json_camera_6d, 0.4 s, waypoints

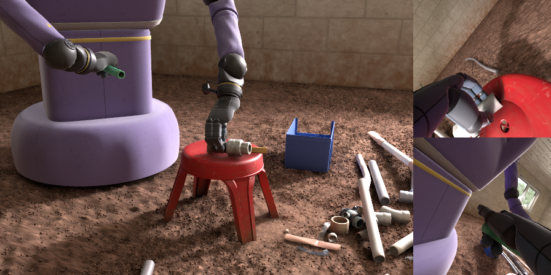R -259 -156 1196, 13 60 79, 61 -68 41, 0, tips 61 81 67, 26 25 65, 7 25 65. L 33 16 1116, 11 96 25, 38 -28 88, 21, tips 17 -21 105, 26 -57 107, 7 -57 107. Camera 556, 0 -96 -29
{"right": {"position": [-0.259, -0.156, 1.196], "rotation": [-0.783, -0.424, 0.456, 0.608, -0.678, 0.414], "gripper": 0.000, "thumb": [0.061, 0.081, 0.067], "index": [0.026, 0.025, 0.065], "middle": [0.007, 0.025, 0.065]}, "left": {"position": [0.033, 0.016, 1.116], "rotation": [-0.918, -0.003, 0.396, 0.381, -0.276, 0.882], "gripper": 0.021, "thumb": [0.017, -0.021, 0.105], "index": [0.026, -0.057, 0.107], "middle": [0.007, -0.057, 0.107]}}

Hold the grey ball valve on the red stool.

{"right": {"position": [-0.259, -0.156, 1.196], "rotation": [-0.782, -0.423, 0.458, 0.609, -0.677, 0.413], "gripper": 0.000, "thumb": [0.059, 0.081, 0.068], "index": [0.026, 0.025, 0.059], "middle": [0.007, 0.025, 0.059]}, "left": {"position": [0.033, 0.017, 1.116], "rotation": [-0.921, 0.008, 0.388, 0.371, -0.279, 0.886], "gripper": 0.037, "thumb": [0.017, -0.012, 0.106], "index": [0.026, -0.067, 0.107], "middle": [0.007, -0.067, 0.107]}}
